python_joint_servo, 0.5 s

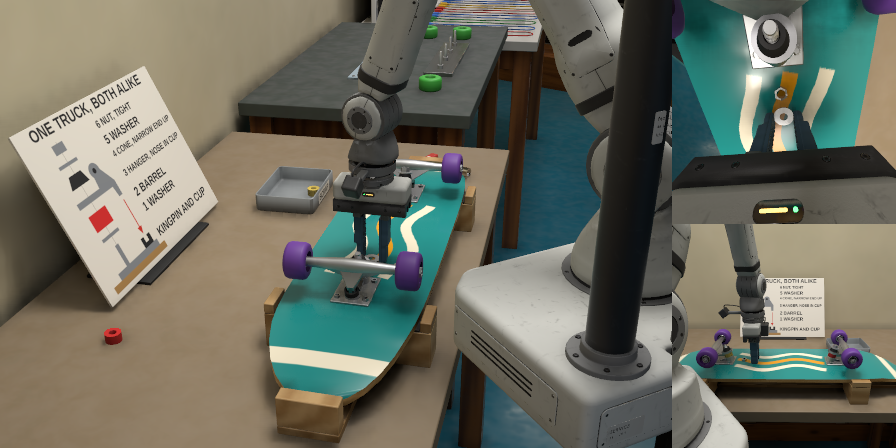R joints -35 27 133 0 19 -105, 369 216 904, 1 1 -100, 64 77 1, 24. Torso joints 553. Base. Camera -651 718 1489, 83 -36 -43, -41 -91 -3
arm.servo_j([-0.610, 0.470, 2.326, 0.002, 0.338, -1.836])
arm.gripper.move(0.024)
torso.move(0.553)
base.move(0.000, 0.000, 0.000)

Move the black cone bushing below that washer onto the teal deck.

arm.servo_j([-0.610, 0.439, 2.327, 0.002, 0.366, -1.836])
arm.gripper.move(0.039)
